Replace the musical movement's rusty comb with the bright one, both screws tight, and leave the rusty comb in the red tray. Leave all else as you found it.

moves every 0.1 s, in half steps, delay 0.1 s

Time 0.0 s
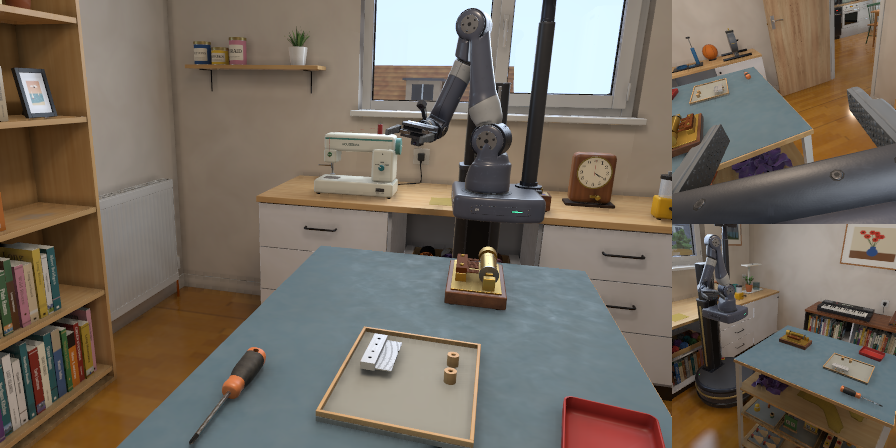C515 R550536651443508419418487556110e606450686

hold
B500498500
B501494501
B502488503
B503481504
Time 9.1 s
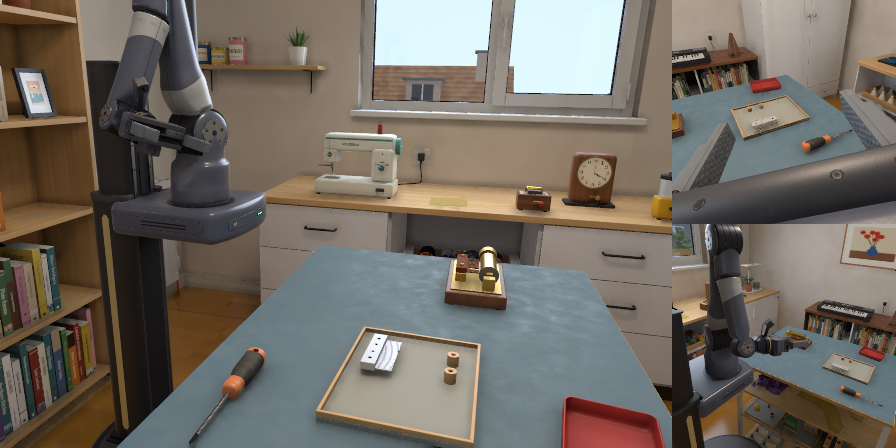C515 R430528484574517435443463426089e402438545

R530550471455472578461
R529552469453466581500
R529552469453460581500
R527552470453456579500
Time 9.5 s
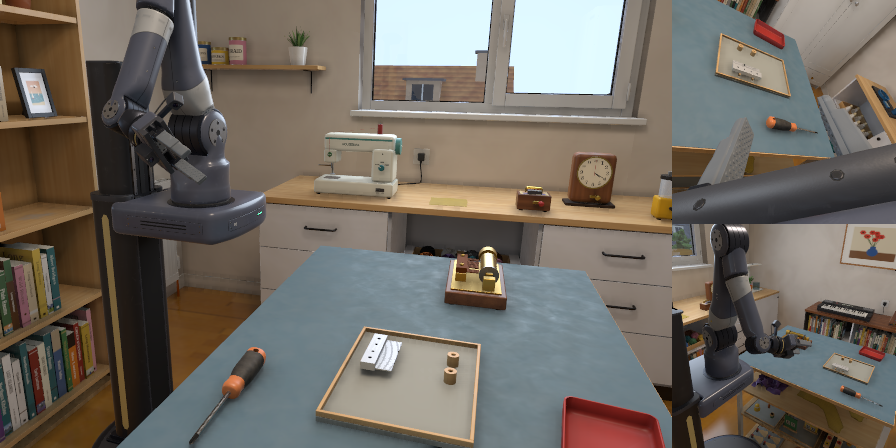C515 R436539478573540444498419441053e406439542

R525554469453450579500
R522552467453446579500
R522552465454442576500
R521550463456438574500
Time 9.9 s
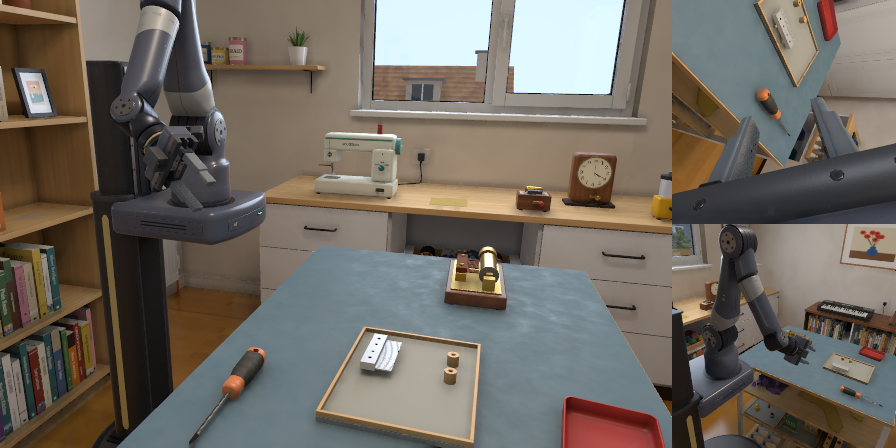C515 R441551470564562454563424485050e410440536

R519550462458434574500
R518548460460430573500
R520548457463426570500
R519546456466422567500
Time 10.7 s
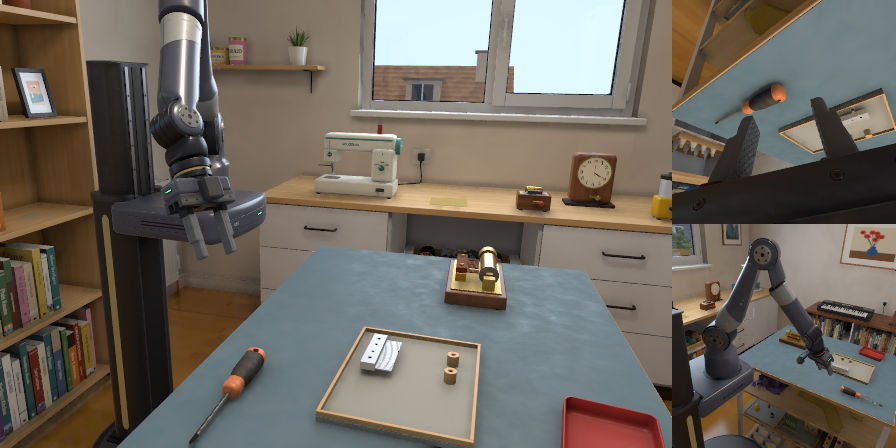C515 R449571451529590467547517587050e423449518

R520530459483432546500
R522528459486430547500
R527530453487422551500
R532532448487414553500
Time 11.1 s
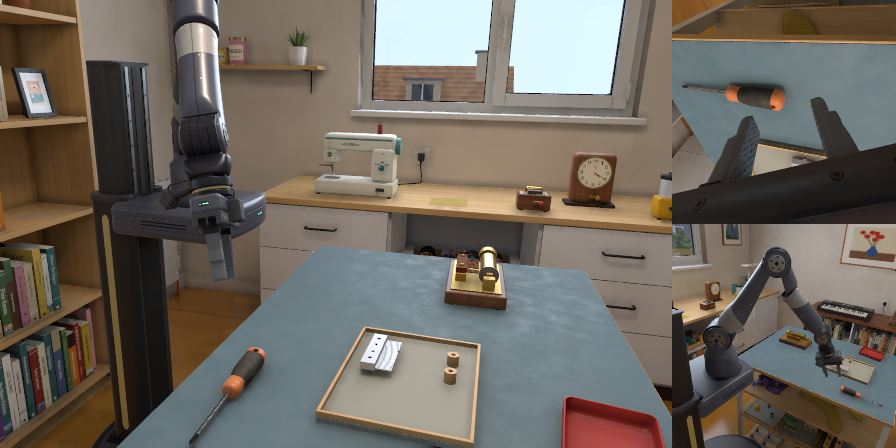C515 R455578441514594468486534593050e431456509

R537532446492410554500
R539530446494410553500
R540528448497412551500
R539524452500418546500
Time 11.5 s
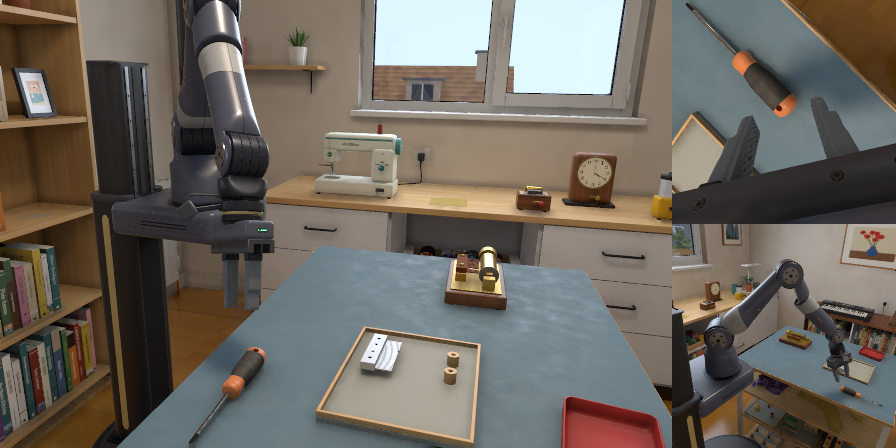C515 R464585429498595468420517557050e442467500

R530516465501438535500
R519510478500460523500
R510504489501480510500
R502500499
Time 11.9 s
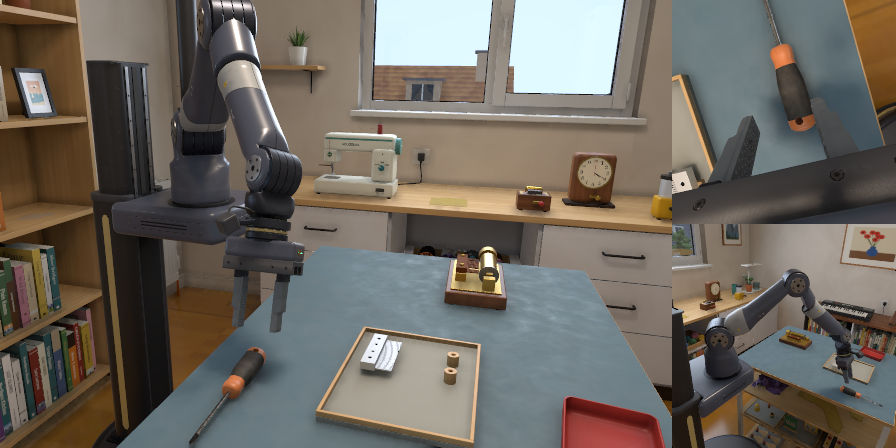C515 R469588423491594467404500527050e447474497

hold
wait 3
R499498502
hold
R499498502
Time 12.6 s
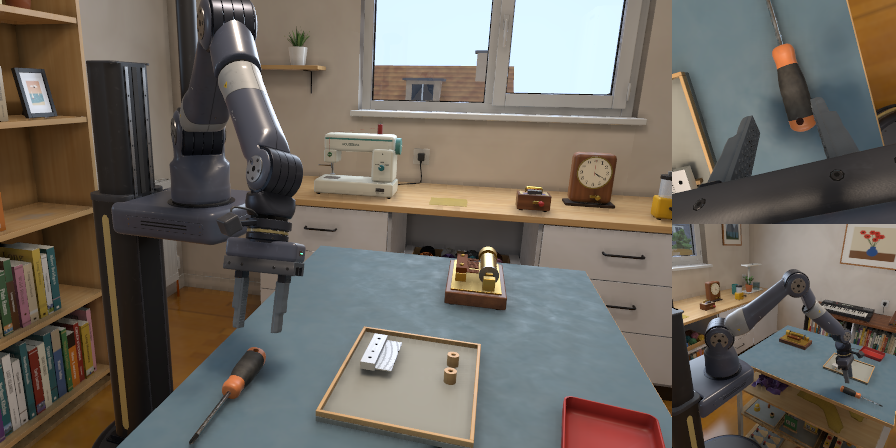C515 R468588424491594467404500527050e447473497

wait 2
R495512505
R489530507498498501494
R485548506
R485556504500498500500
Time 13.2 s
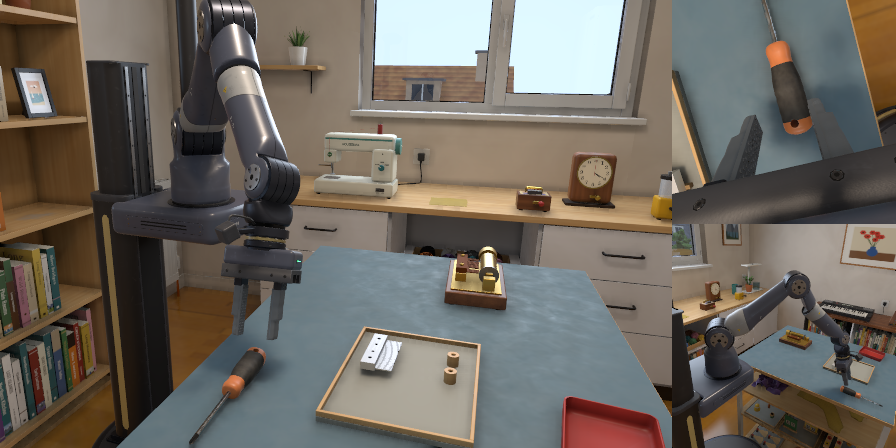C515 R467594424491594467403500526044e447476495

R490548501500498500500
R495534497
R497524497
R497520497
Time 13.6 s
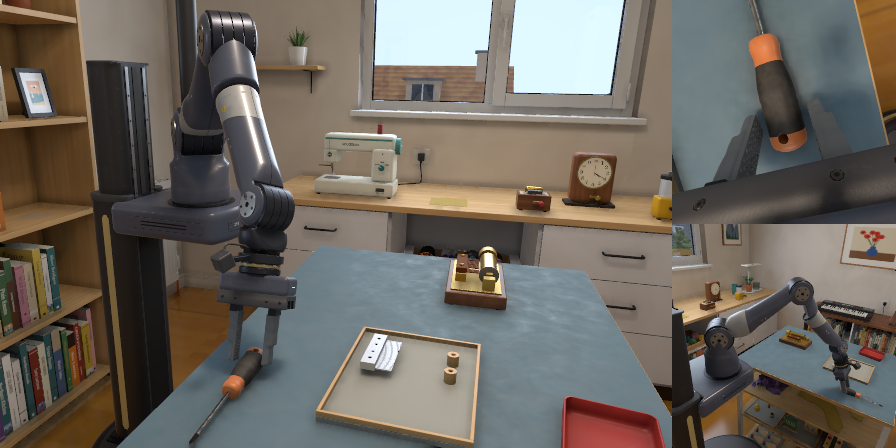C515 R465603424491594467403500525044e448482492

R499516496
R499516498
hold
R498504501
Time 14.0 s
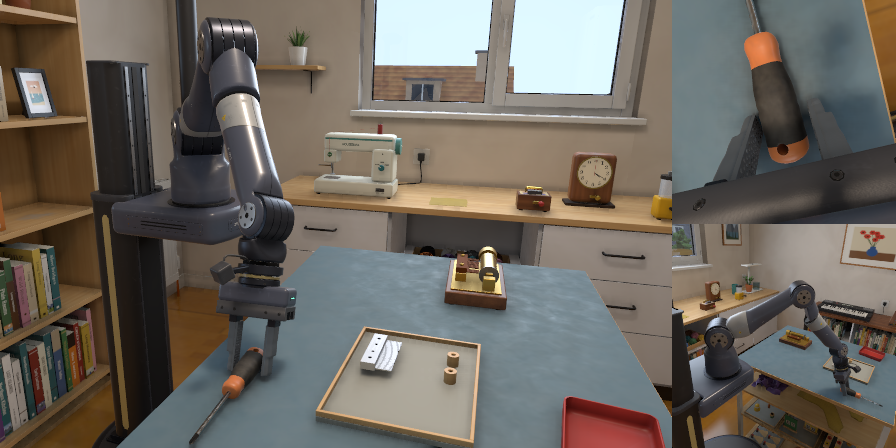C515 R465606423491594467403500525044e448484490

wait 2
R498500501
R498494501500500500460
R498494501500500500460
R501496502499500498461
R501498502
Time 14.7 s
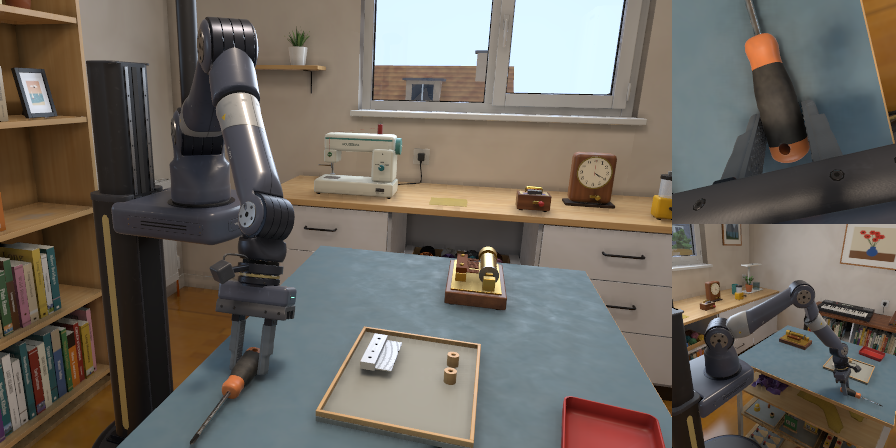C515 R465605423491594467403500525033e448483491

R501498502500500500500
hold
hold
hold
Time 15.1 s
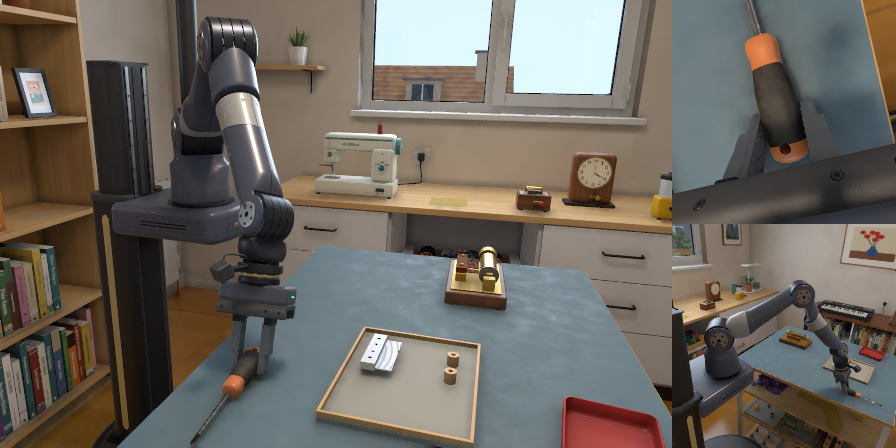C515 R465605423491594467403500525032e448483491

R498482501498506499505
R501466502493516498500
R501460504484538494500
R502462508477558490500
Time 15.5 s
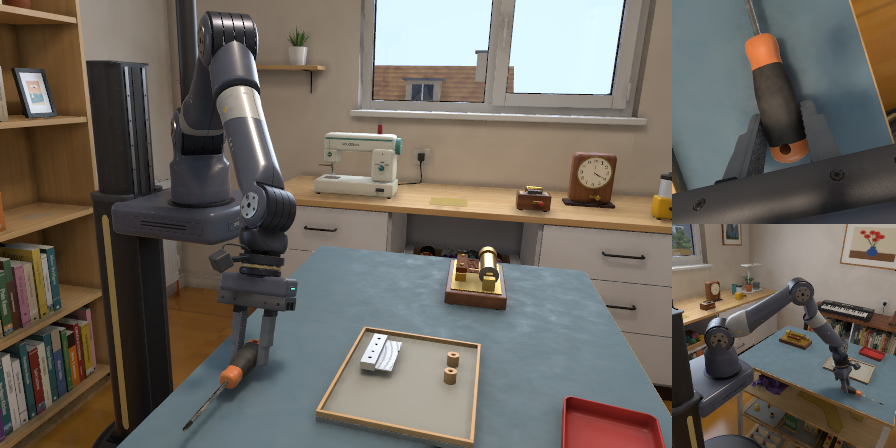C515 R465600423488592463408504540032e449480493

R504462507470568487500
R503464505467572484500
R504468507464572481500
R504466507458572476500
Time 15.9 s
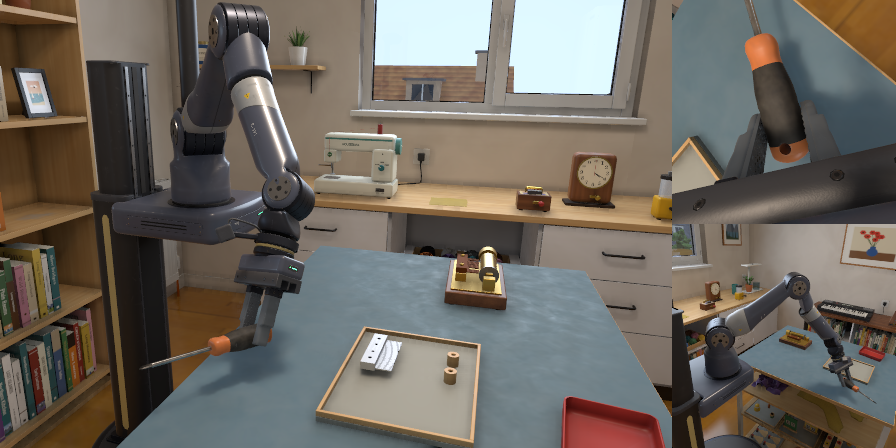C515 R466592425476584451441528576032e453476498

R504464507453572473500
R505466509450572468500
R505464509445572465500
R505462509440568462500
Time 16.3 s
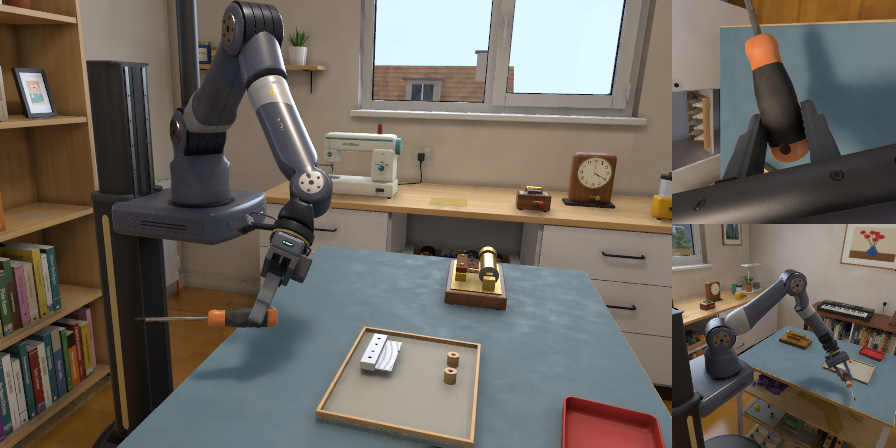C515 R467585426463570438495565576032e459475503

R505462509437566459500
R505460511434562454500
R507458511429558451500
R505456511424552448500
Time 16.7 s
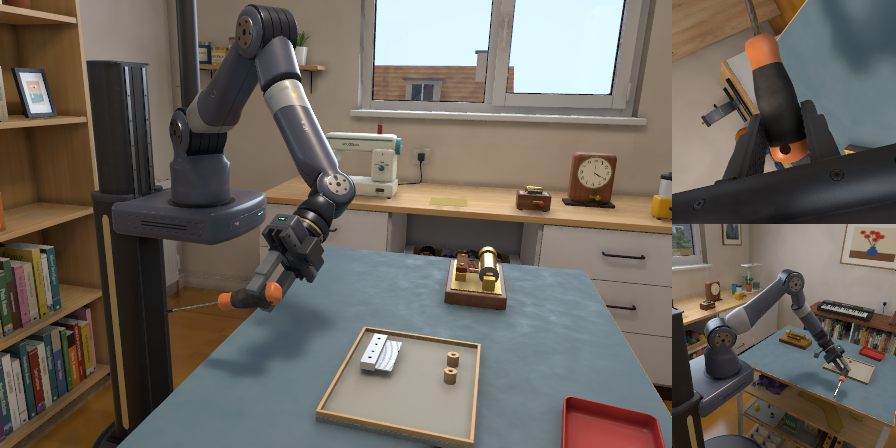C515 R469576428452550428547584527032e465477506

R505452511421548445500
R507452512420542443500
R507454512420536443500
R505466511421528447500
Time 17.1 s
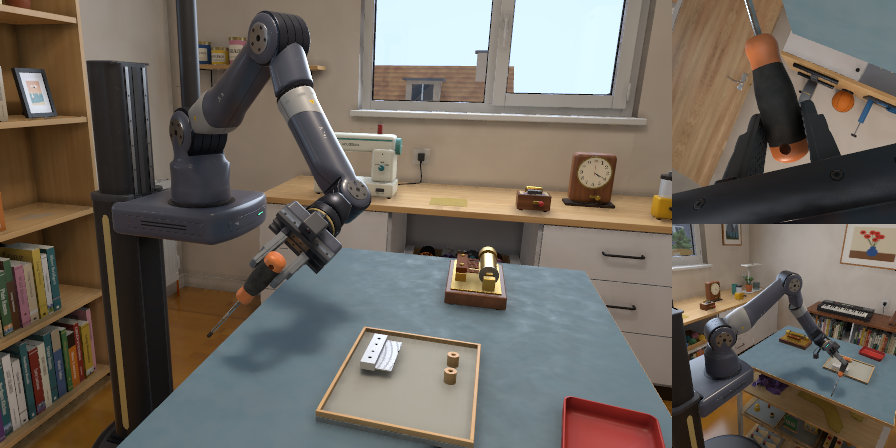C515 R471566430445527421577552463032e470479509

R505482511427520451500
R505498511445514457500
R507506511467508463500
R507510511488504472500
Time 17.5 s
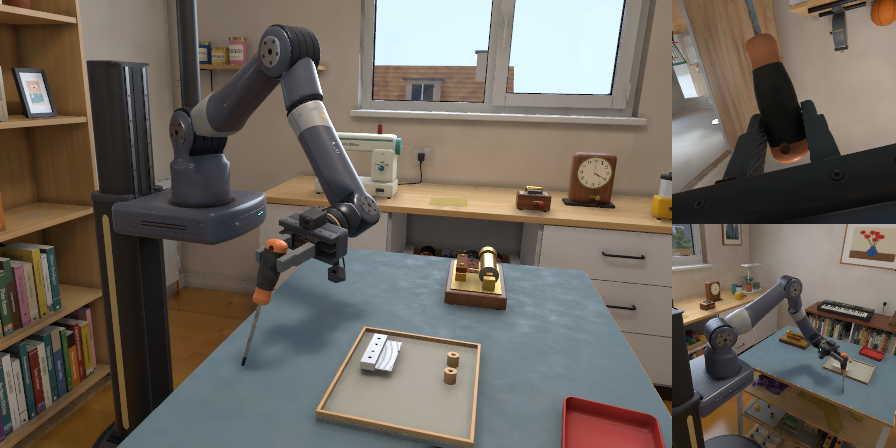C515 R473564432442513420581505442032e474485509

R505510511506502482500
R505512511517500485500
R505512509519500487505
R503514510520500488500
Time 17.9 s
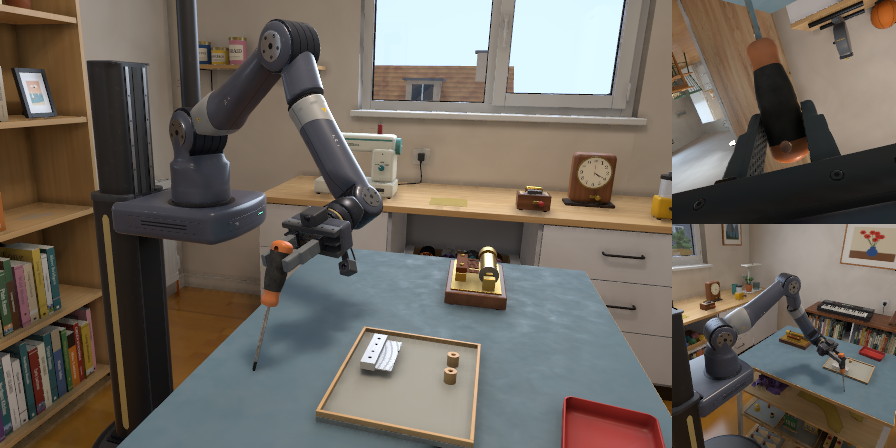C515 R475566435443525422581499441032e473481511

R502514508522500488500
R502514508521500486500
R504510507519500485500
R505510509519498485500
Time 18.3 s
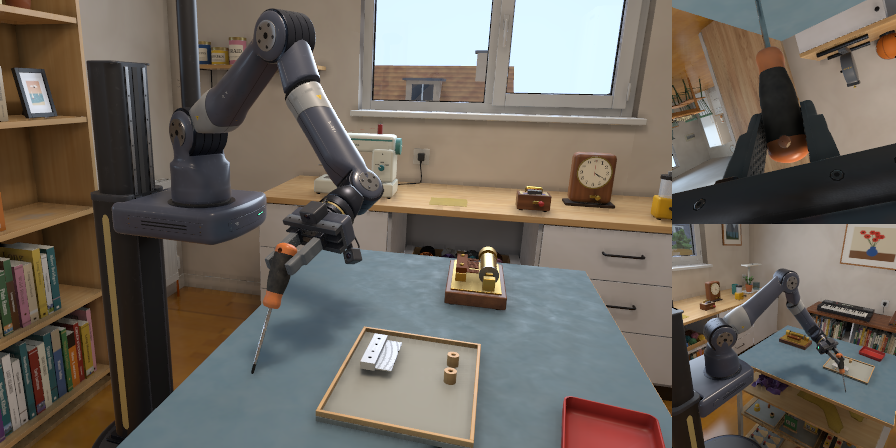C515 R476568437446540426580500441032e471476513

R505510509519498487500
R505510509519500487500
R505510509519500487500
R505510509521500486500
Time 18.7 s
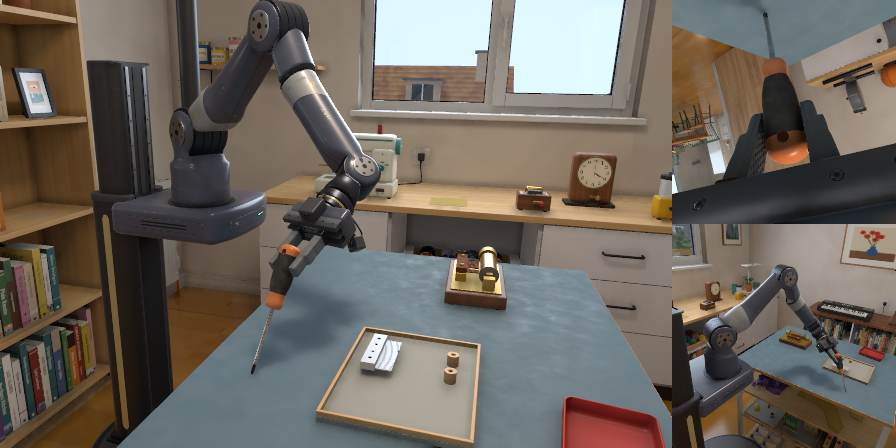C515 R477570439450554432581500441032e468472514

R505510509521500484500
R505510509519500485500
R505510509519500487500
R506510509519500487500
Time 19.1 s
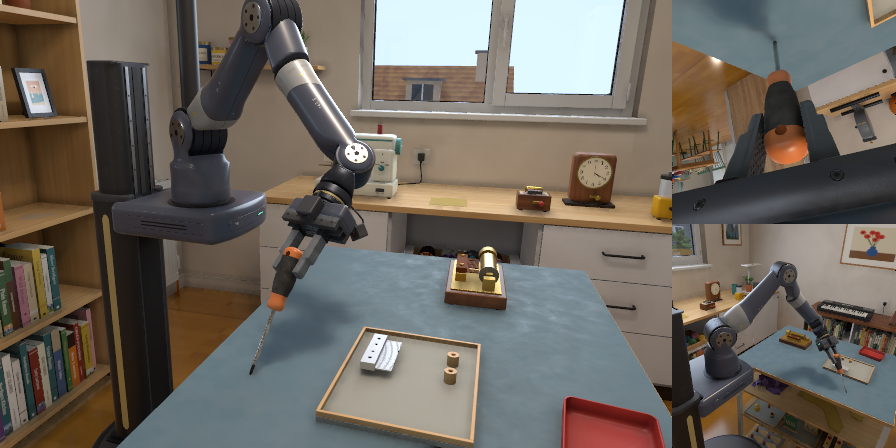C515 R478572441456568441581500441032e464468514

R505510509519500487500
R504508507517500487500
R503506505514500490500
R501504504509500494500
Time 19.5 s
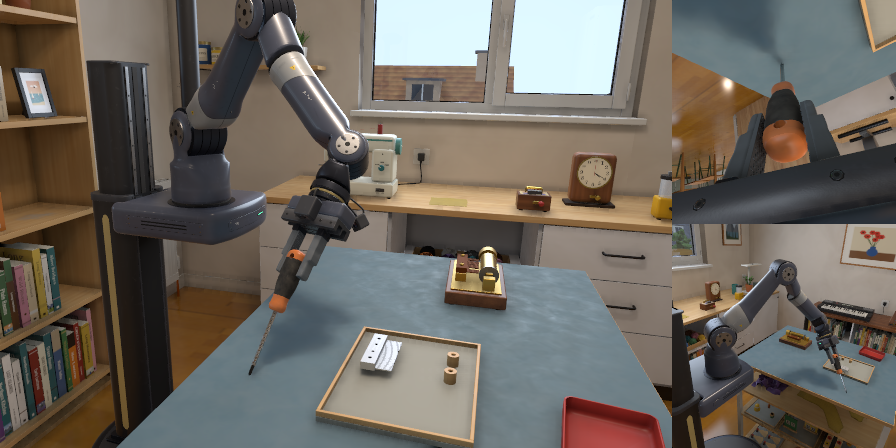C515 R480574442462577449581501441032e462467514

hold
R498502501501498498500
R500502500501498498505
hold
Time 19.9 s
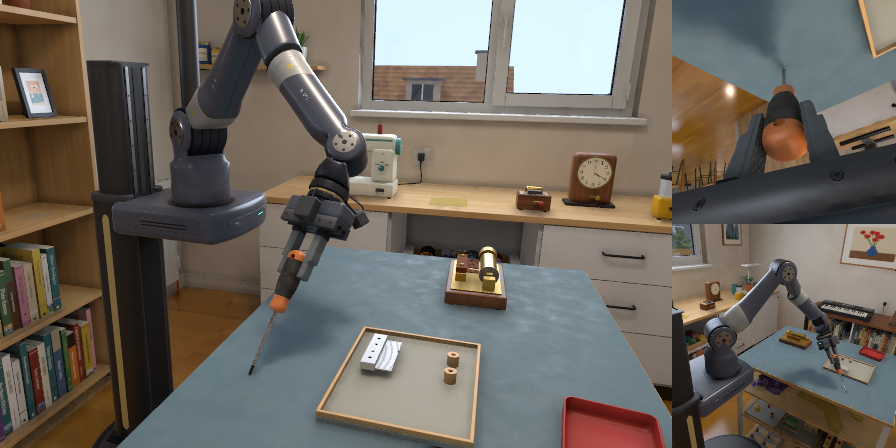C515 R480574442463579450581500441031e461466514

R498500501499500498490
R499488502
R501468504501500498500
R511448511503504495500
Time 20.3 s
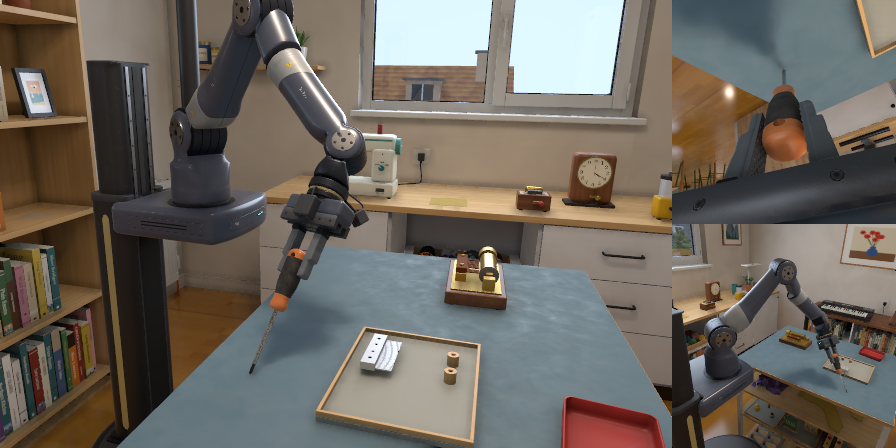C515 R480571443464579450581500441031e460464515

R527436522502508491500
R545434538503514487500
R561434550504520482500
R574440559504524478500
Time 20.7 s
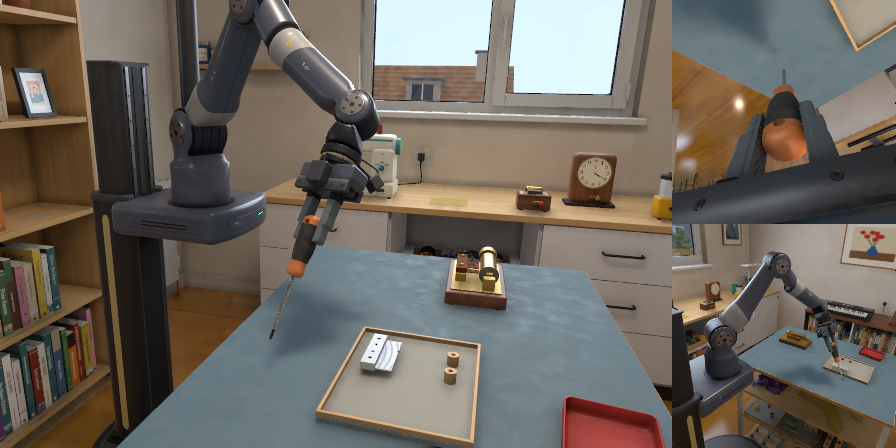C515 R490557450467584456574493433031e458458523

R582448565506526476500
R585458568506526476500
R587464570506528478500
R589470569508530477500
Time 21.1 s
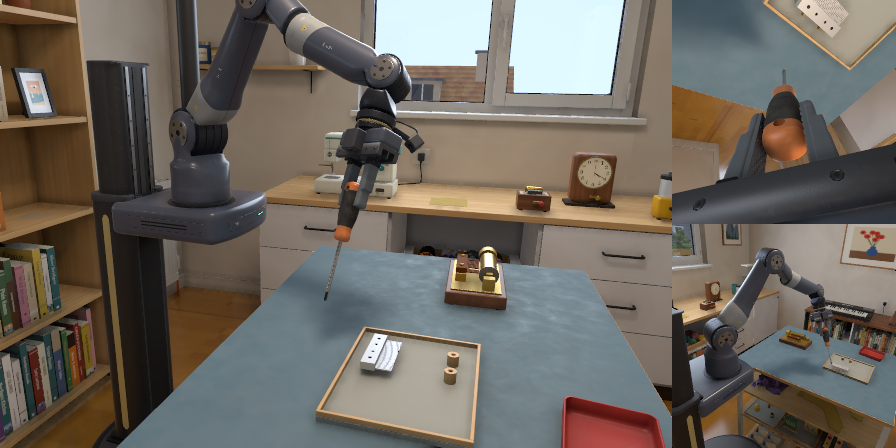C515 R508547465475590466557485419031e461457529

R589474569510530477500
R587474570511530478500
R588474572511532478500
R590478571511532480500
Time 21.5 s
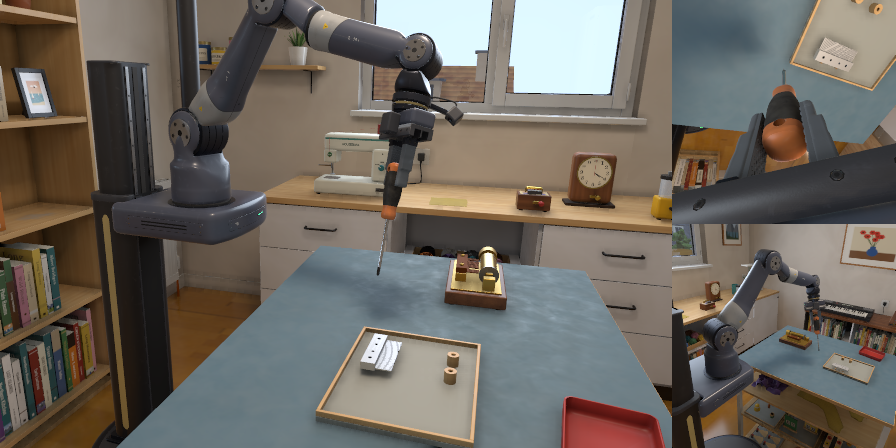C515 R528542480484596478533484407031e468459533

R590480571511532480500
R590486573514534482500
R590492573514534484500
R587506570514532484500
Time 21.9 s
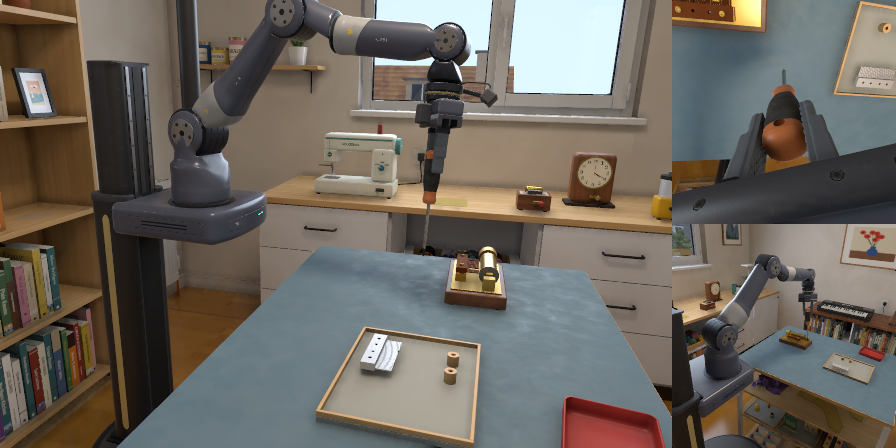C515 R548539496492599490506491401031e477466536

R581518563513530486500
R561520550511522489500
R540518533508516492500
R521508517
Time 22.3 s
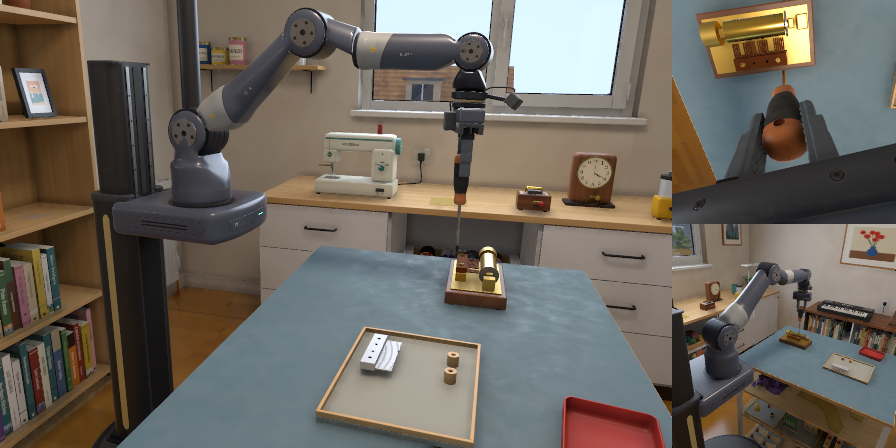C515 R563543508500600499488499401031e484474537

hold
hold
hold
hold
hold
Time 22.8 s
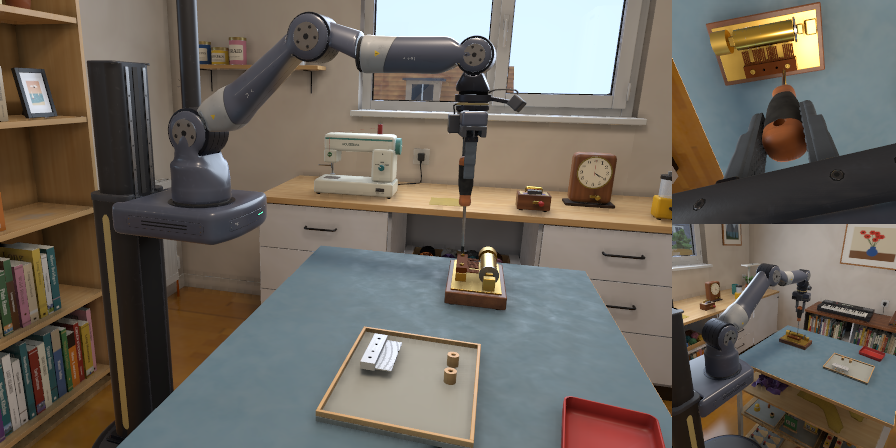C515 R564544508500600500487500401031e485475538

R496500499
R495500497
hold
hold
hold
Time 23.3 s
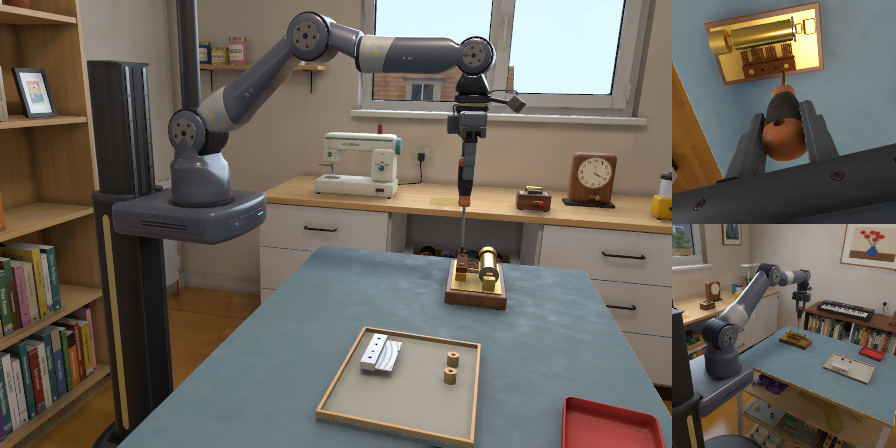C515 R563544508500600500487500401031e484475537

R499508496500502500500
R498518492502504499500
R498520492502504499500
R497516495
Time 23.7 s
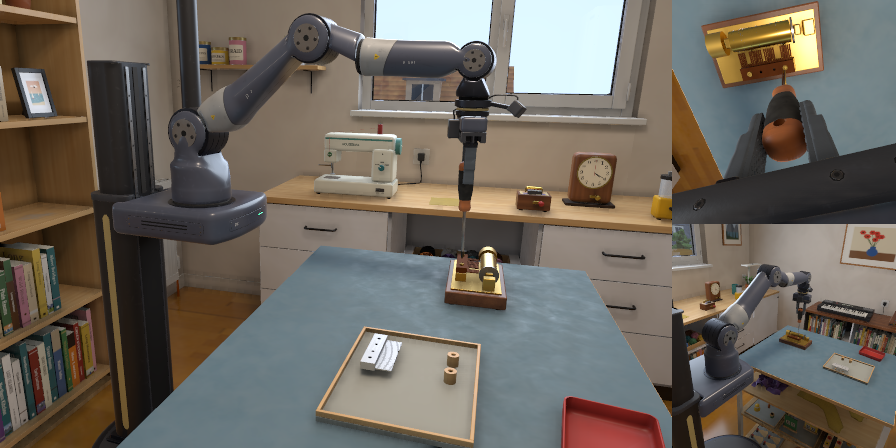C515 R564547507500600501485501401031e485476536

R498512499
R498510501500494500500
R498506501498456501500
R498502499499418498500
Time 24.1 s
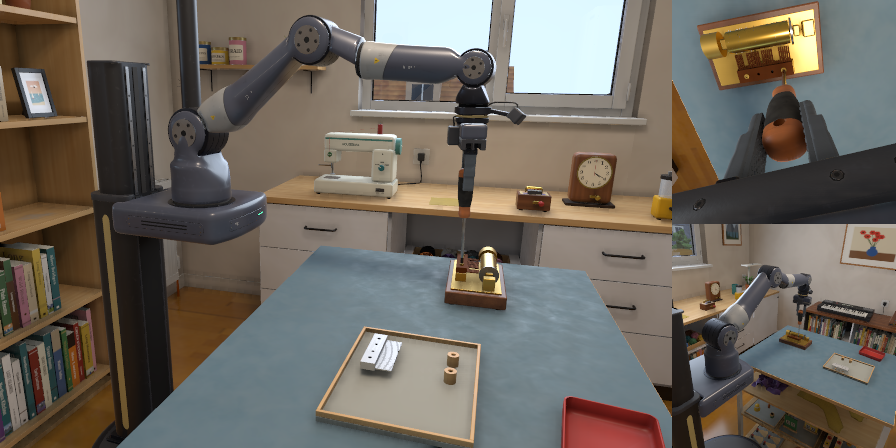C515 R564550507500600500499500400031e485477536

R497502497499400498500
R498502499500398500500
R499502498498398501500
R498502499498396499500
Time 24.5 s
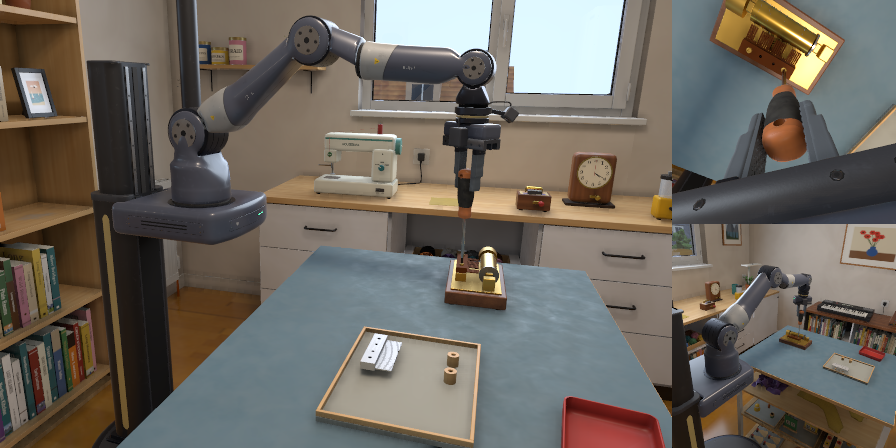C515 R564550506500600500568500427031e486477536

R498502499499396498500
R499502498498398501500
R500502500498398501500
R499502498498396501500
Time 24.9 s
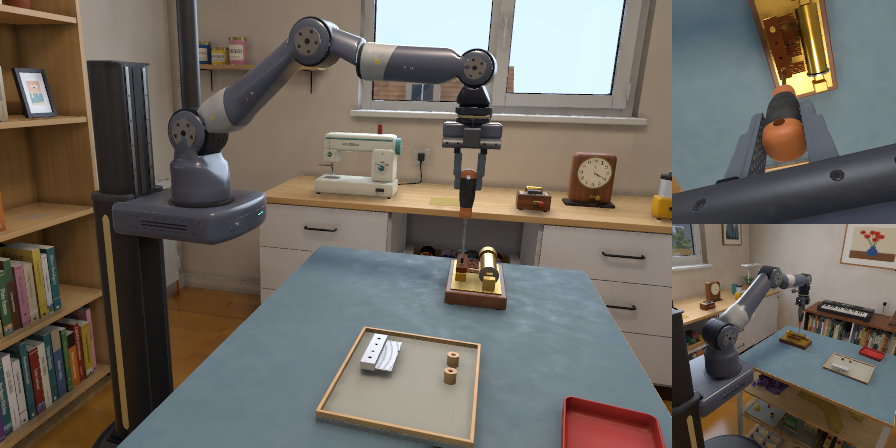C515 R564550506500600500600500496031e486478536

R499502498500396500500
R498502499498398499500
R498502501498396499500
R500502500498396501500
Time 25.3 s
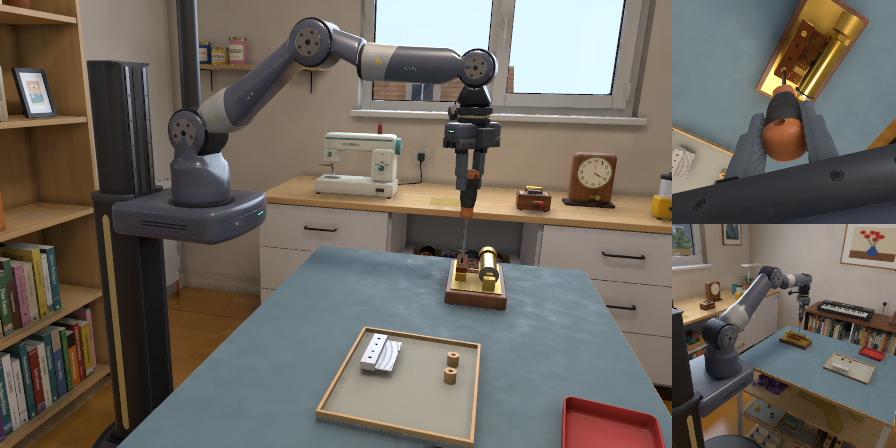C515 R564550506500600500573500568031e486478536

R500502500498398501500
R498502501498398499500
R498502501498396499500
R498502501498396499500
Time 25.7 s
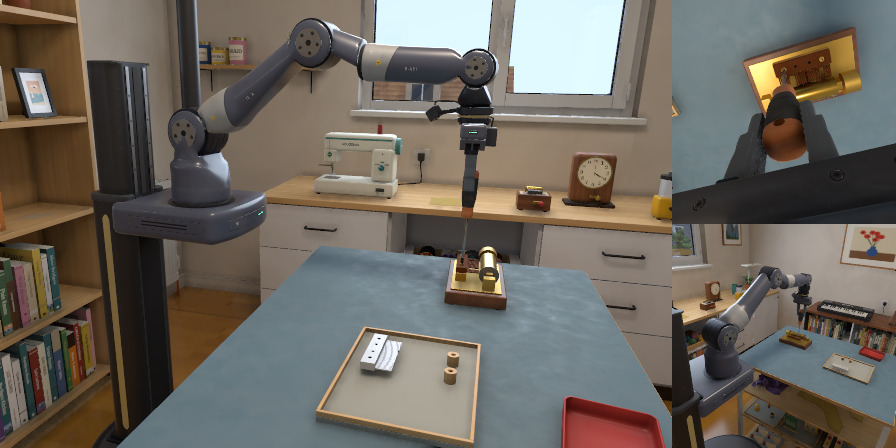C515 R564550506500600500505500600031e486478536

R498502501498398499500
R498502501498396499500
R498502501498396499500
R498502501498396499500
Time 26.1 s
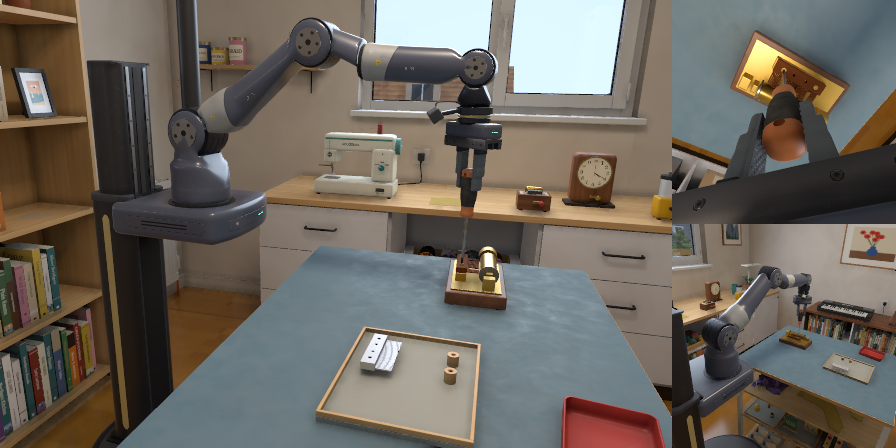C515 R564550507500600500433500574031e486478536

R498502501498396499500
R498502501498396499500
R496502501498396499500
R496502501498398499500
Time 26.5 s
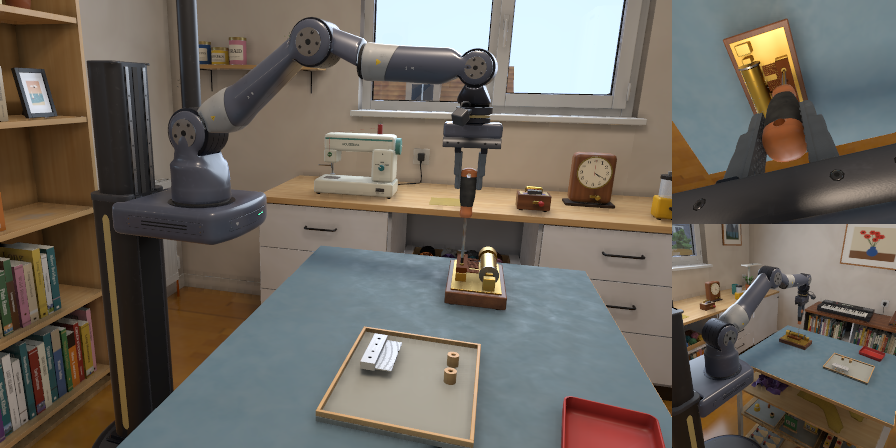C515 R564550507500600500400500505031e486477536

R496502501498398499500
R498502499498396499500
R498502499499396498500
R498502499499406498500
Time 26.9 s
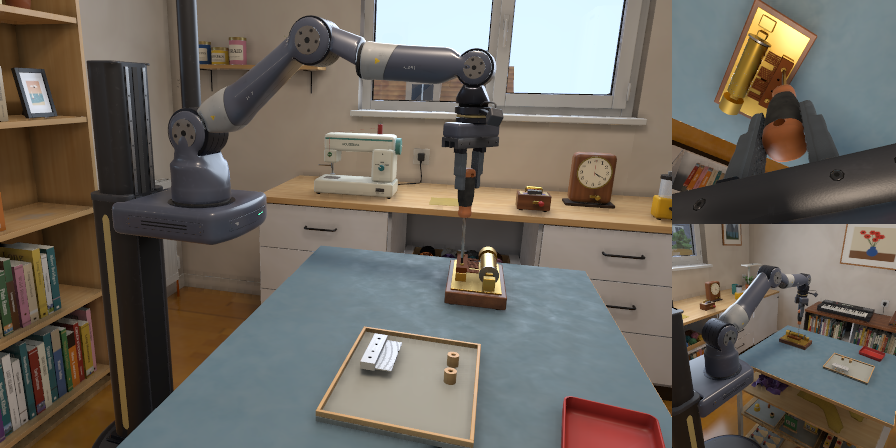C515 R564550507500600500426500433031e486477536

R498502499499442498500
R498502501500478500500
hold
hold
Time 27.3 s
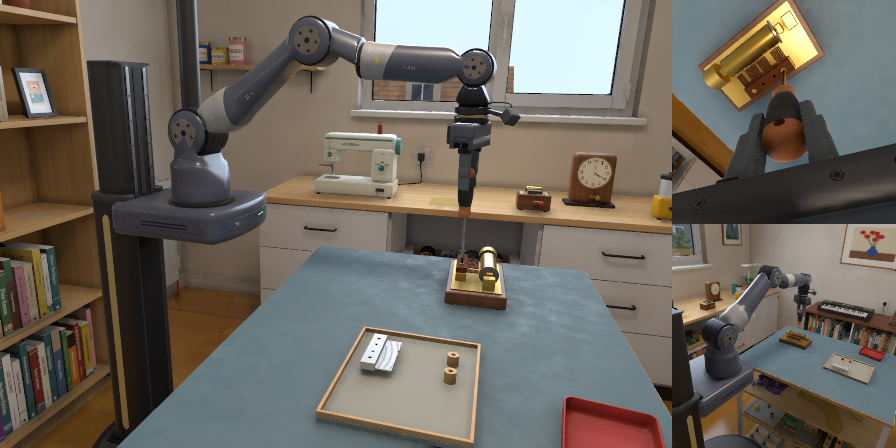C515 R564550507500600500446500416031e486477536

R498494501
R498488501499510498500
R498488501499548498500
R498492501500588500500
R498498501501604502500
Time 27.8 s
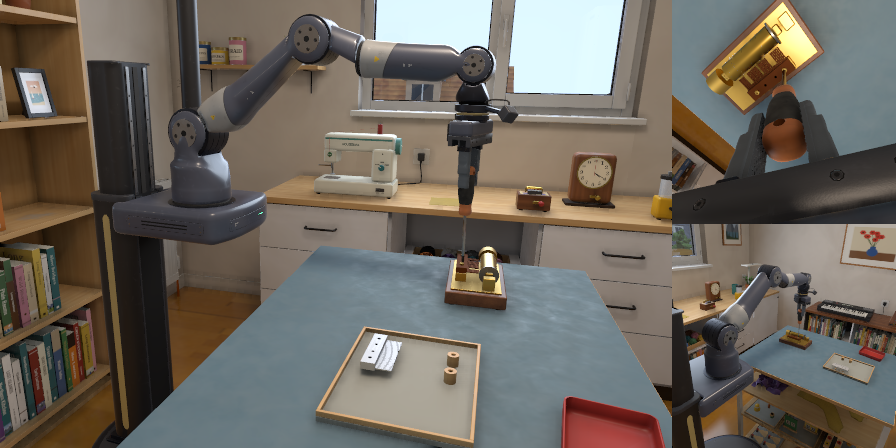C515 R564548507501600500427500432031e485476537

R500498500502608499500
R500498500502610499500
R498498501500610500500
R500498500501610502500
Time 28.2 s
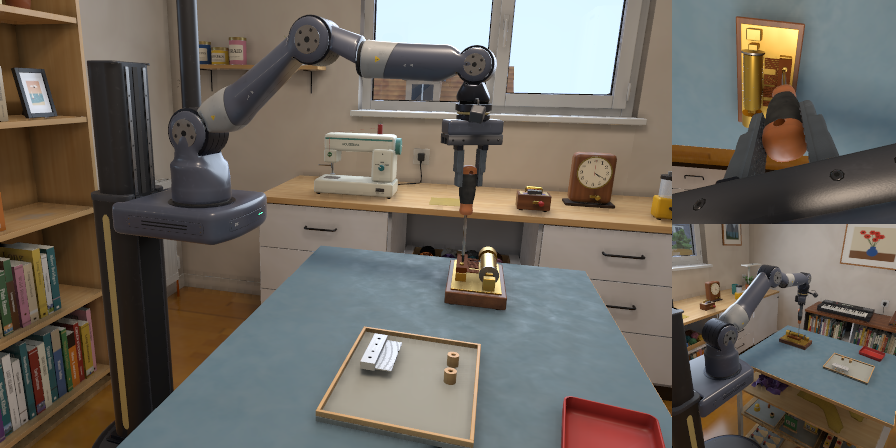C515 R564548507500600500400500507031e485477537

R500496500502610499500
R499498498502608499500
R498498499500608500500
R498500499500608500500
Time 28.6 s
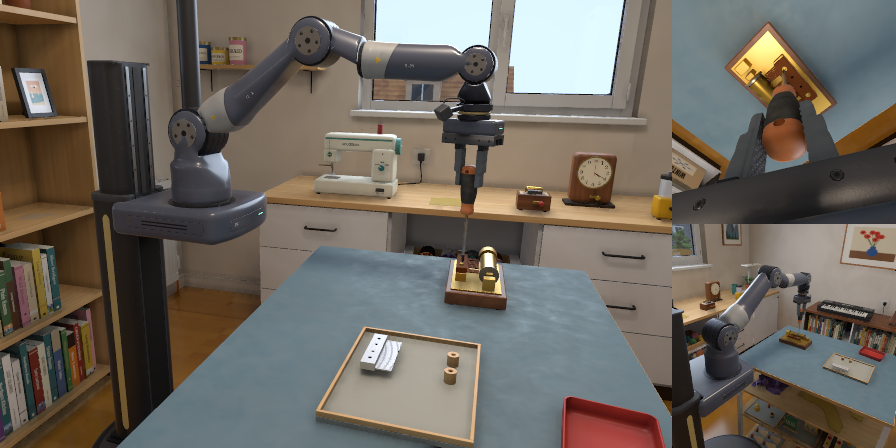C515 R565548507500600500438500579031e486477536

R498498499502610499500
R497498497502610499500
R497498497502608501500
R498498499502608501500
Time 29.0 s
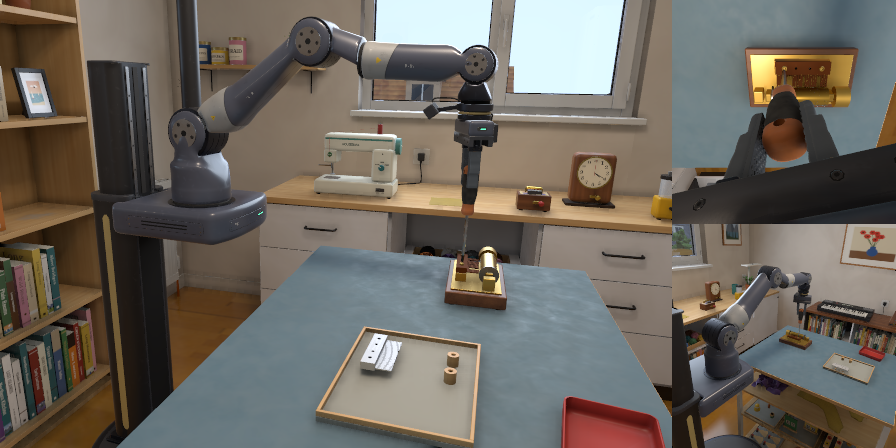C515 R564548506500600500516500599031e486478536

R498498499500610500500
R496498499500612500500
R496498501502610499500
R496498499502610499500
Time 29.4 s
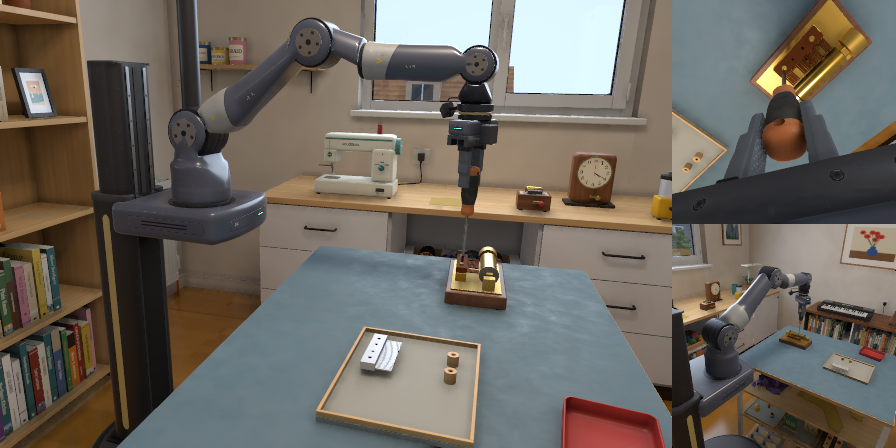C515 R564548506500600500584500554031e486478536

R496498499500610500500
R496498501500610500500
R496498501500608500500
R496498501502608499500
